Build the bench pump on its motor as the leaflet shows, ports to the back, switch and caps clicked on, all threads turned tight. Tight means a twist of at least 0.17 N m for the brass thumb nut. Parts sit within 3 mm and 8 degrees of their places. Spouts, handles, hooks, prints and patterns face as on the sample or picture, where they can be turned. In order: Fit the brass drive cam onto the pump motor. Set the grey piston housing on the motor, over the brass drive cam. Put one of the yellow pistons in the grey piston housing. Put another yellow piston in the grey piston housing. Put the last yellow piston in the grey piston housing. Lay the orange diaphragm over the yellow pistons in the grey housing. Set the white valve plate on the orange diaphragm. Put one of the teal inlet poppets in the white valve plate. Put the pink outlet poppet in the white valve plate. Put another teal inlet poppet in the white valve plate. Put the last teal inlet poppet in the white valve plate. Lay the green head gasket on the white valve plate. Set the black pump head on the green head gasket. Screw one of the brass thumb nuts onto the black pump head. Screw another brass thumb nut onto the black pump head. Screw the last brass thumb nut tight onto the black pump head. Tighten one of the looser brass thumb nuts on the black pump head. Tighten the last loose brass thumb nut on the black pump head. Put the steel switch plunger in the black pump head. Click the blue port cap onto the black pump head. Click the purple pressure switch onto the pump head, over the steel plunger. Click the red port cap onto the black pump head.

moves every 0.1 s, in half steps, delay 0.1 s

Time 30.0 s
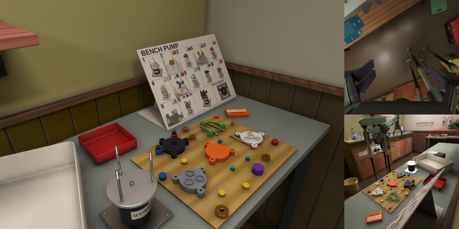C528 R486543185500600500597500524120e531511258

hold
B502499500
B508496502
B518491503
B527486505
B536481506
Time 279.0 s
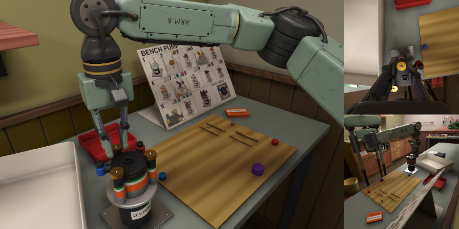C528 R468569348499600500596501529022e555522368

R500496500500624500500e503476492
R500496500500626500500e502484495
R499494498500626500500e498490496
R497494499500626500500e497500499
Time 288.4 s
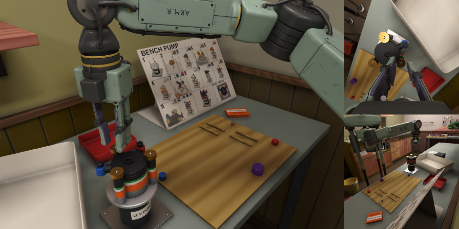C528 R467566348500600500401500513029e554522368

R505500482500384500500
R504500480500380500500
R504500480502378499500e498502501
R505500482500380500500e497498499
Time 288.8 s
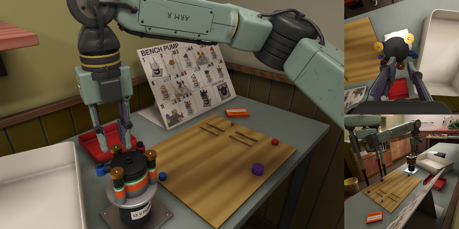C528 R468566344500600500423500436029e553526369

R505500482500378500500e498506501
R505502482500378500500e500500500
R505500482500380500500e497500499
R505498482500380500500e499494498
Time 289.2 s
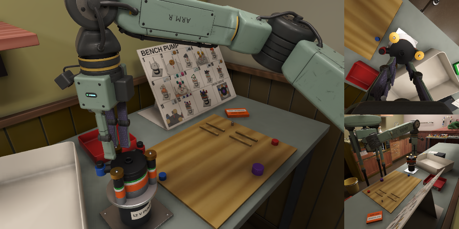C528 R469566341500600500498500400029e553525368

R504502480500380500500e499496498
R505500482500380500500e496504500
R505500482500378500500e499496498
R505500482500378500500e497500499
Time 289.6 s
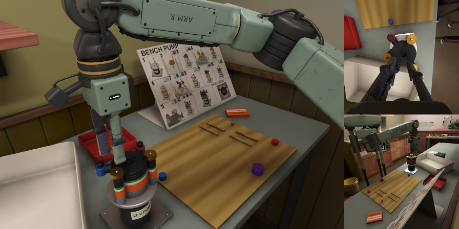C528 R470566337500600500574500433029e552525368

R505500482500380500500e497500499
R504500480499378498500e497500499
R504500480500376500500e494508501
R504500480500378500500e497498499
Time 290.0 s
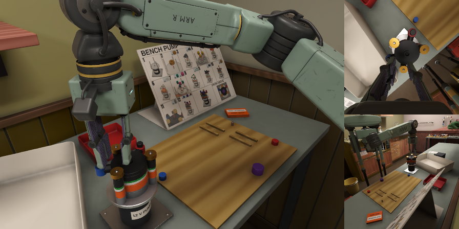C528 R471566333500600500599500512029e552526368

R503500483500384500500e497498499
R504500485500390500500e495500498
R502506490500394500500e500500500
R501514497500394500500e498506501
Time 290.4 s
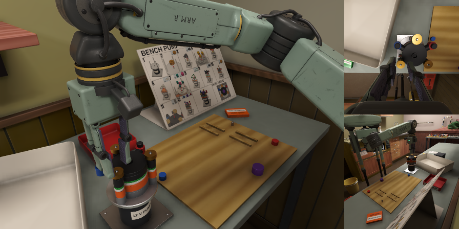C528 R472566330500600500559500580029e551526368

R500516500500398500500e494524505
R500516500499404498500
R500510500500428500500
R500508500500454500485
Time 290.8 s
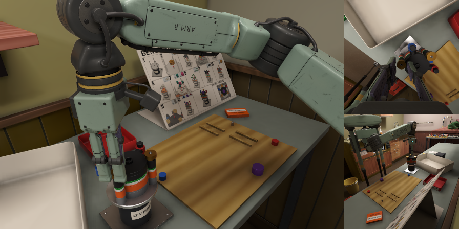C528 R472569330500600500494500600029e550531369

R500504500500478500500
hold
hold
hold
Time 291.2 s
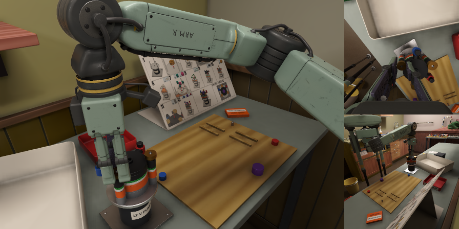C528 R472570329500600499479501598022e550532369

hold
hold
hold
hold
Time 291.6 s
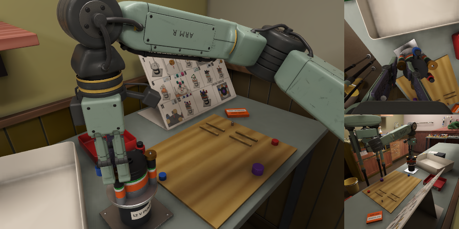C528 R472570329500600499480501598022e550532369

hold
R501498502500524500500
R501498502500552500500
R501498502502584499500
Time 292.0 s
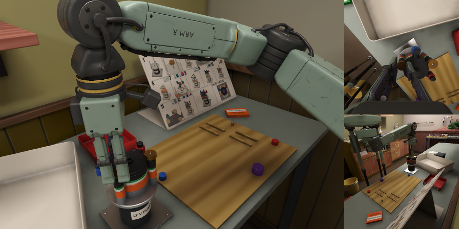C528 R472570329500600499496501600022e550531369

R501496502502608499500
R501496502502622499500
R501496502502624499500
R501494502502624499500
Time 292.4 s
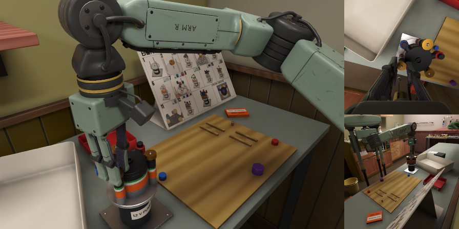C528 R472570329500600499569501573022e553524368

R501494502502624499500
R501494502502624499500e505474491
R500494500501626497500e502484495
R500494500499624498500e497500499
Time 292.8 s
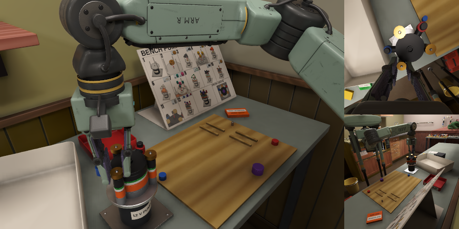C528 R472570329499600500600501494022e554519366

R500494500499624498500e498492496
R500494500499624498500e496502500
R500494500499624498500e498492496
R500494500499624498500e497500499
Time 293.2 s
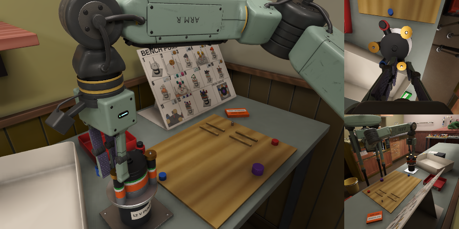C528 R472570329500600500561500421022e554519366

R500494500499626498500e500492496
R500494500500626500500e498502501
R500494500500626500500e499494498
R500494500498624501500e498502501
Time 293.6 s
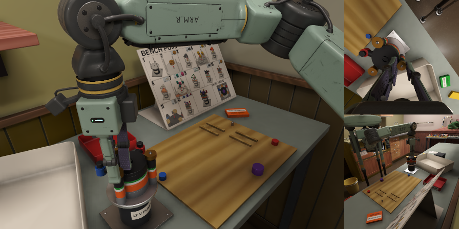C528 R472570329500600500477500403022e554518366

R500492500498622501500e501496497
R500492500500624500500e496508502
R500492500500624500500e502496499
R500492500500624500500e500498500
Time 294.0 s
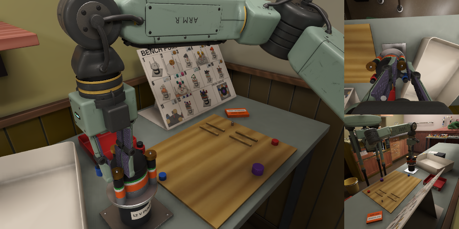C528 R472570329500600500411500455022e554519366

R500492500500624500500e503490496
R500492500500626500500e500500500
R500492500500618500500e502496499
R501492502500602500500e505486496
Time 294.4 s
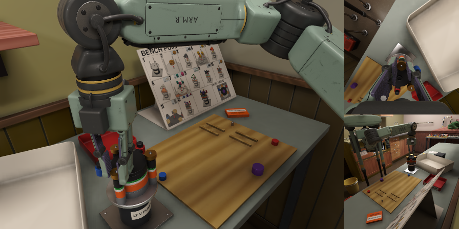C528 R472570329500600500407500536022e554519366

R501494502500576500500e507476492
R500494500500546500500
R500494500502520499500
hold
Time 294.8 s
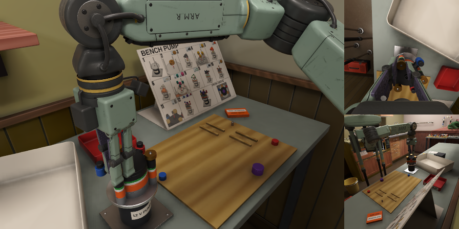C528 R472570330500600500425500566022e555516365

R500494500500504500500
R500494500500500500510
R500496500500480500507
R500496500500454500500
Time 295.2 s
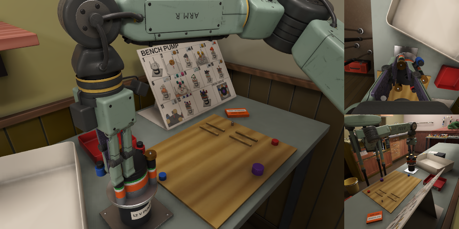C528 R472569330500600500422500562028e554516365

R500504500500424500500
R500504500500400500500e491542513
R501504497500388500500
R500504500500384500500
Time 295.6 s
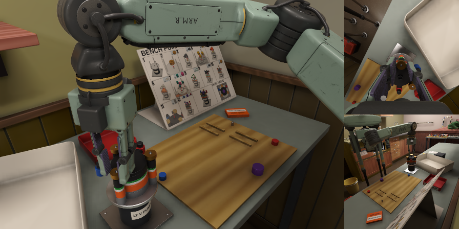C528 R472569329500600500400500502029e553523367

R500502500500386500500
R500502500500384500500e494520505
R501500497500386500500e498504501
R502500499500386500500
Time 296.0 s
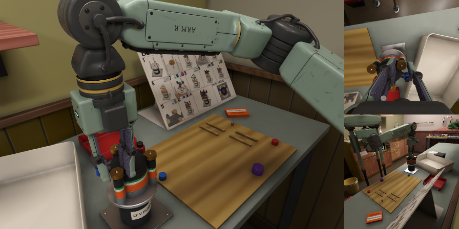C528 R472570329500600500429500429029e551527368

R500500500500384500500e500500500
R500500500500386500500e500498500
R500500500500386500500e501490497
R500500500500384500500e502496499
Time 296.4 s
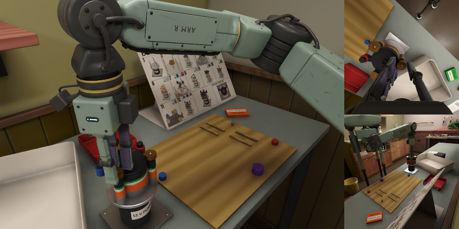C528 R472570329500600500503500400029e551527369

R501500502500384500500
R500498500500382500500e500498500
R500500500500386500500
R500500500500386500500e501504502
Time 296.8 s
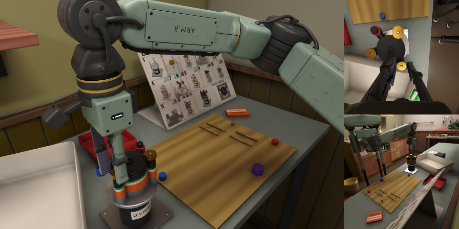C528 R472570329500600500575500434029e551527369

R500502500500386500500e502498499
R501500502500386500500
R501498502500406500500e500502500
R500500500500430500485e505486497
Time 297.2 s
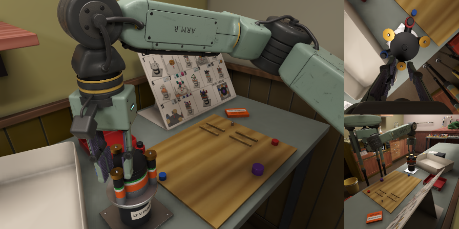C528 R472570330500600500600500503029e551528369

R500500500500462500500
R500500500500486500500
R500500500
hold
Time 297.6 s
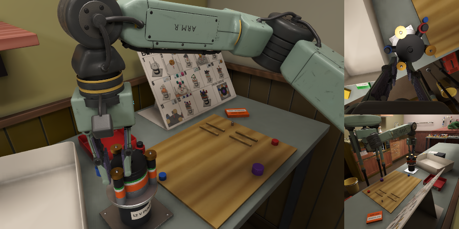C528 R472570330500600500598500520022e552526368

hold
hold
hold
hold
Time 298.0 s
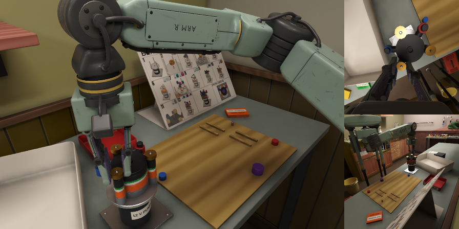C528 R472570330500600500598500520022e552526368

hold
R500500500500522500500
R500498500500548500500
R500498500500582500500
R500496500500606500500
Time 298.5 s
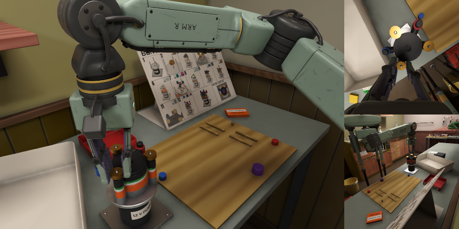C528 R472570329500600500600500492022e552524368

R501496502500620500500
R500496500500622500500e507474492
R500496500502620499500e504482494
R501496502502620499500e498502501
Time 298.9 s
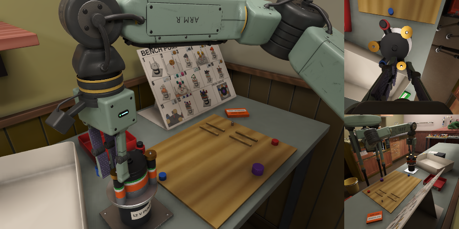C528 R472570329500600500562500422022e554518366

R501496502500620500500
R498496501500622500500e498504501
R500496500500624500500e501494497
R500496500502620499500e500500500
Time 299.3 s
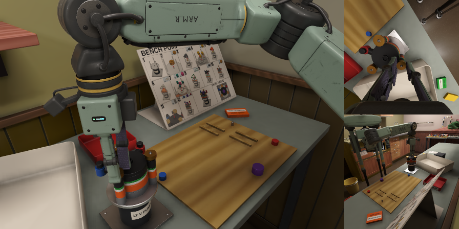C528 R472569329500600499486499401023e554519366

R502496499502622499500e501492497
R501496502502622499500e498502501
R501498502500622500500e502498499
R500498500500620500500e503492496
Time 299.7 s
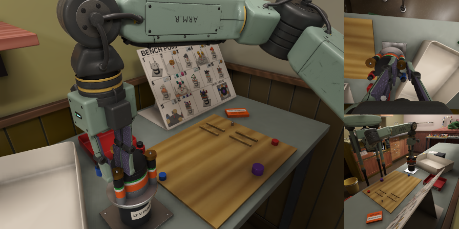C528 R472569330500600500418500443023e554519366

R500498500500622500500e499496498
R501498502500622500500e502496499
R501498502500620500500e498502501
R500498500500618500500
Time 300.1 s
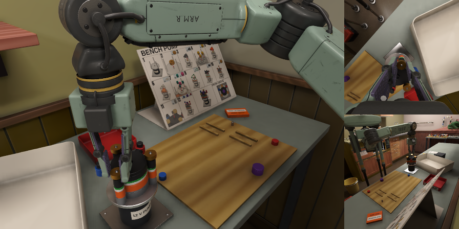C528 R472569330500600500402500520023e554519366

R500498500500600500500e503480492
R501498502500574500500
R500498500499542498500
hold
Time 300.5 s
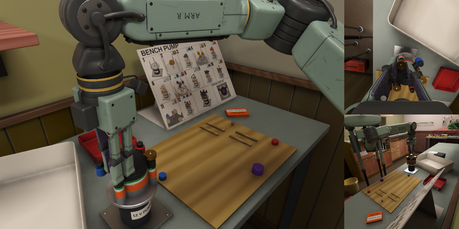C528 R472569330500600500425500566022e555515365

R500498500500506500500
hold
R500498500500504500490
R500498500500504500510
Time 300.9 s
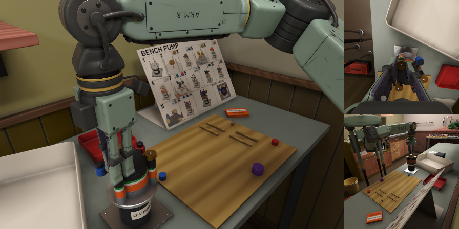C528 R472569330500600500426500567021e555515365

R500498500500504500507
hold
hold
hold
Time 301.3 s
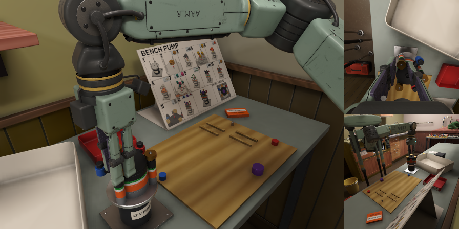C528 R472569330500600500427500568028e555515365

hold
R500490500
R501476502502498499490
R511466513
R524464531500496500500
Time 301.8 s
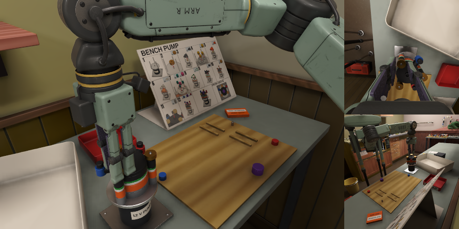C528 R472566330500600500427500568027e556513364

R543476557500496500500
R559492576500494500500
R570508588500492500500e583528524
R571516590500490500500
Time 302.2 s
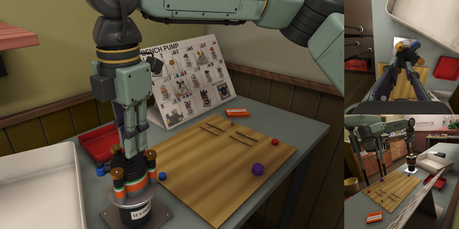C528 R481562342500600500424500565019e570515368

R569524591499490498500
R568526589499490498500
R568530589500490500500
R569532587502488499500
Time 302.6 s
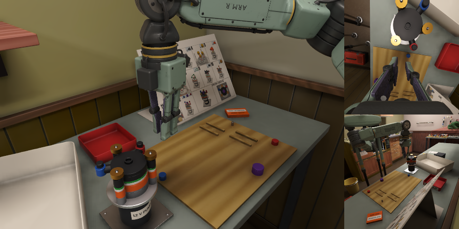C528 R495567361500600499420500560019e586522370

R570534588502488499500e568540503
R567532587502488499500
R567536587500488500500
R566536586500488500500
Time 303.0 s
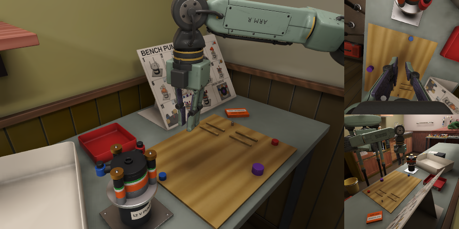C528 R509574379500600500415500553018e600530370

R567538587502488499500
R567536587502488499500
R566538586502488499500
R565538584502490499500
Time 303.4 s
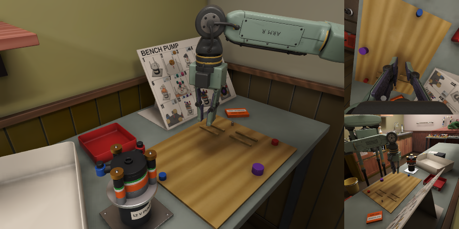C528 R523581397500600500411500545019e609536369

R566542586502490499500
R566542586500490500500
R563542585500490500500
R565542584502492499500
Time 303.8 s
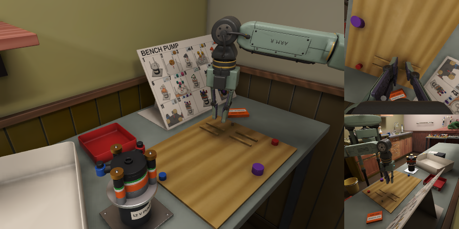C528 R537590414500600499408500538019e614541368

R559540576502492499500e504528503
R550534567502494499500
R533526546
R518516527
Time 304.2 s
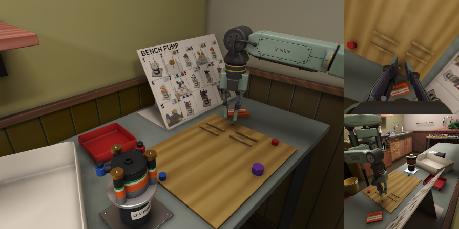C528 R548598429500600499406500534019e614546368

R506508513
hold
hold
hold
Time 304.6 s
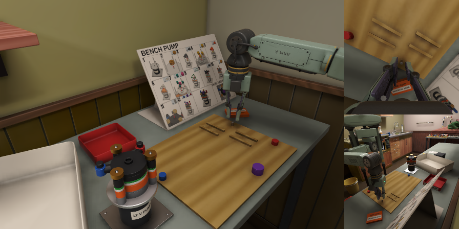C528 R550599432500600500406500534019e614546368

hold
R500500500
hold
R500500500500498500500
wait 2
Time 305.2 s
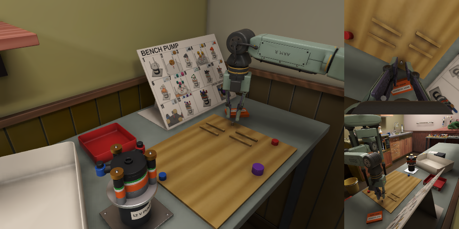C528 R550599432500600500406500533019e614546368

R500506500
R500514500
R500528500
R499534498
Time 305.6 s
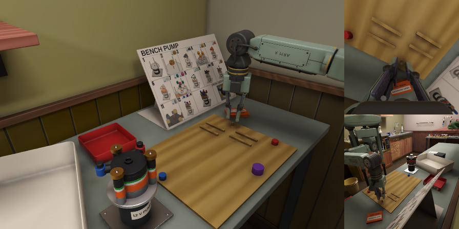C528 R550601432500600500406500533019e614548368

R499530498
R500520500500500500489
R500510500
R500506500
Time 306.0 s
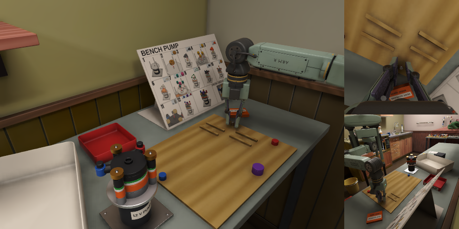C528 R550606431500600500406500533017e614550368

hold
hold
hold
hold
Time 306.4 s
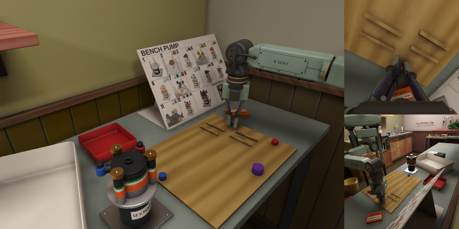C528 R550607431500600500406500533008e614550368

R500488500
R498476496
R487460482500496500500
R471450463500490500500
R453446445500484500500
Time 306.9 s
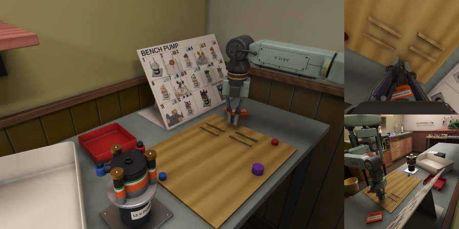C528 R548601429500600500405500531008e614546368

R444446430500480500500
R436450420500476500500
R432452415500474500500
R432458415498472501500
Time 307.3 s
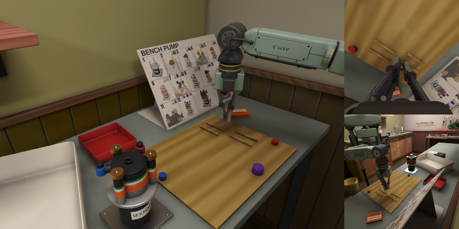C528 R537590415500600501401500517008e613541368

R429458414498470501500
R430460416498468501500e468470507
R429460414498468501500e460452504
R431462413497466499500
